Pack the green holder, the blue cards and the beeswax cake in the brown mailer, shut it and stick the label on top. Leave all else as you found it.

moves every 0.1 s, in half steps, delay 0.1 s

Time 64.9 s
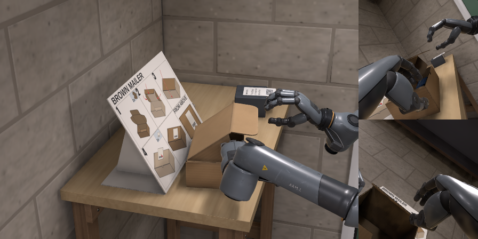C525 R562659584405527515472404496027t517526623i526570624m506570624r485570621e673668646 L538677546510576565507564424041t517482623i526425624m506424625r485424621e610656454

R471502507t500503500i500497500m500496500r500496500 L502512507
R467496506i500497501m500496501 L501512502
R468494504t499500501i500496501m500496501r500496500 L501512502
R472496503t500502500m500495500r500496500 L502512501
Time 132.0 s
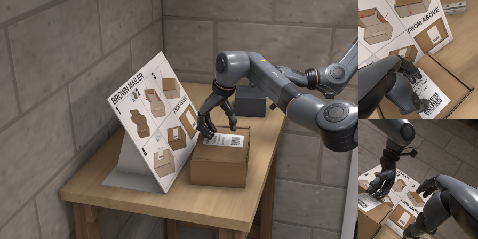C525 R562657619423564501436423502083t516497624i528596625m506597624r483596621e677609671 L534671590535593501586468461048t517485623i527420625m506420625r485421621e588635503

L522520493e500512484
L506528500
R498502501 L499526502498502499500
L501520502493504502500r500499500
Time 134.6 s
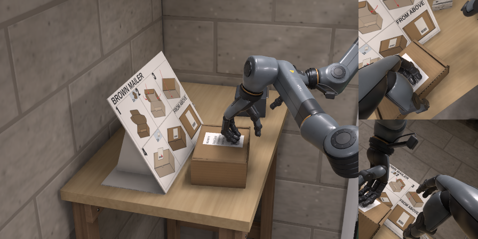C525 R563656619423563502437423502083t516497624i528596625m506597624r483596621e677610671 L547674588533594501587470461046t517485623i526421625m506424624r485423621e590642496

R495502503 Lm500493502
Lr500496501
hold
Lm500492502
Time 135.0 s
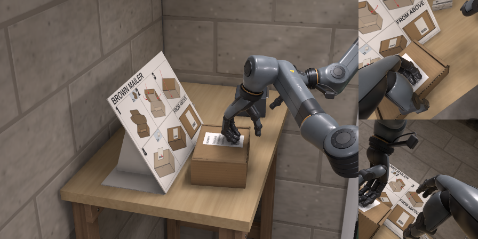C525 R563656619423563502437423502083t516497624i528596625m506597624r483596621e677610671 L547674588533594501587470461047t517485623i527420625m506423624r485422621e590642496

Li500501500
L502508499r500495502
L502490499m500491502
R498502501 L502468501t500506500i500495500m500486501r499490501
L501442502502502499500t500511500i501490500m500482499r499487499
L508420502501504502500t500516500i501485500m500488498r499487498e485464500
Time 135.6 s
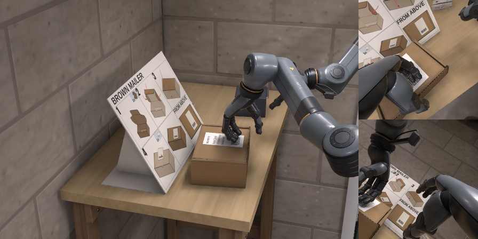C525 R562657619423563502437423502083t516497624i528596625m506597624r483596621e677610671 L548670588535594501586468461056t517488623i527418625m506412626r484415622e589640497

L515406500500506506500t500513500i501488500r499491499
L513398497502506509500m500499500
L511400490504506507500i500497500m500501500
L499418473508500500500m500501500
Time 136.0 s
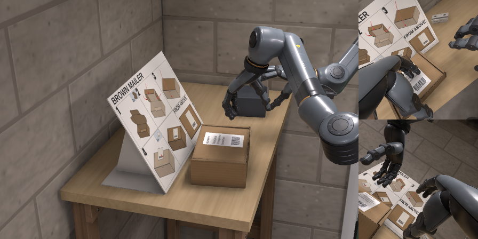C525 R562656619423563502437423502083t516497624i528596625m506597624r483596621e677610671 L550649587530595501586473457083t516503624i528404625m506402625r483403621e585631496

L481454447511492490500
L468496432504486485500
L464540433492482483500
L468556442485484488500
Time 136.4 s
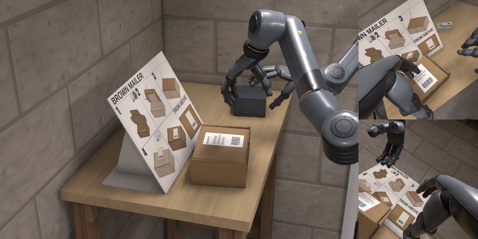C525 R562656619423563502437423502083t516497624i528596625m506597624r483596621e677610671 L546642576536593507587469462083t516503623i528403625m506403624r483403621e585633489

L475550446486490492500
L482530450
L489508454499500502500
L496494468503502503500
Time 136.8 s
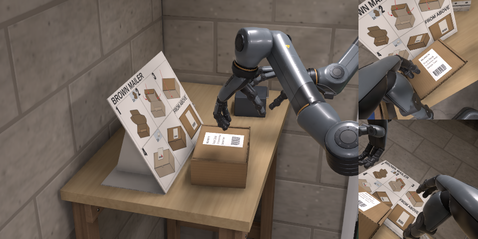C525 R562657620423563502437423502083t516497624i528596625m506597624r483596621e677610671 L541651565540592502588462470083t516503623i528403625m506403624r483403621e587635483

L498494485
L501498498
hold
hold
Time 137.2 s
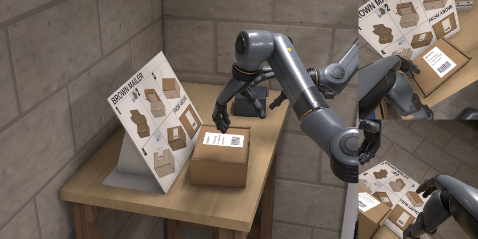C525 R562656619423563502437423502083t516497624i528596625m506597624r483596621e677610671 L541650562539592503588464469083t516503623i528403625m506403624r483403621e587636481

hold
hold
hold
hold
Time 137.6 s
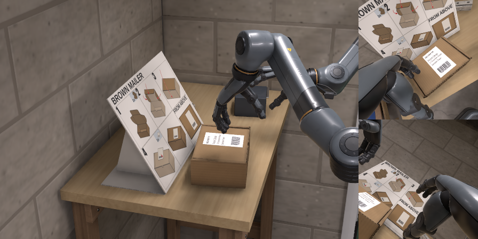C525 R562656619423563502437423502083t516497624i528596625m506597624r483596621e677610671 L541650562539592503588464469083t516503623i528403625m506403624r483403621e587636481

hold
hold
hold
hold
